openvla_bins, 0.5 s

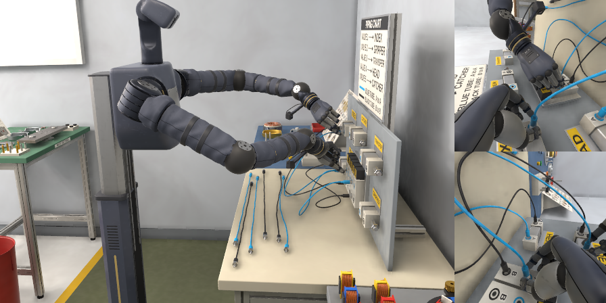R 404 62 1598, 79 61 12, 5 -26 97, 7, tips 15 31 124, 15 62 126, 7 44 74, -10 40 66, -21 39 59. L 412 -75 1662, 77 63 2, 18 -26 95, 8, tips 15 -30 125, 15 -63 125, 6 -44 74, -10 -40 66, -22 -40 59. Base. Camera 604, -3 -97 -26

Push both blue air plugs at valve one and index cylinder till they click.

126 128 127 128 126 128 0 128 131 128 128 122 128 128 128 128 128 128 128 128 128 128 129 127 128 130 129 129 1 128 123 128 128 132 128 128 128 128 128 128 128 129 129 129 128 128 128
